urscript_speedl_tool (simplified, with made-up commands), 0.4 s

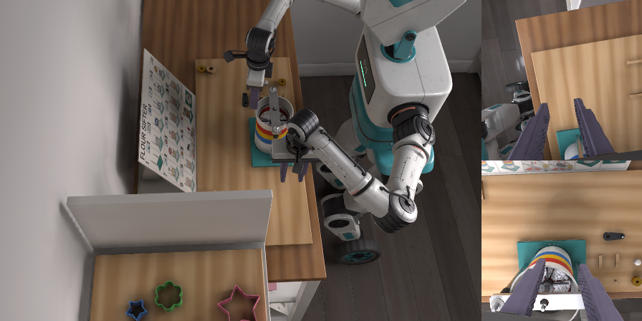R 75 1341 1007, 0 100 0, 13 0 99, 49. L 172 1299 706, 0 100 0, -100 1 -4, 38. Base. Camera 1569, 2 86 50, 100 -2 0

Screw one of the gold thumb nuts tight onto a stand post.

right: speedl(in_tool([0.147, 0.172, 0.087, 0.00, 0.00, 0.00]), a=5)
right: rq_move(157)
left: speedl(in_tool([0.000, 0.000, 0.000, 0.00, 0.00, 0.00]), a=5)
left: rq_move(179)
set_base([0.000, 0.000, 0.000])
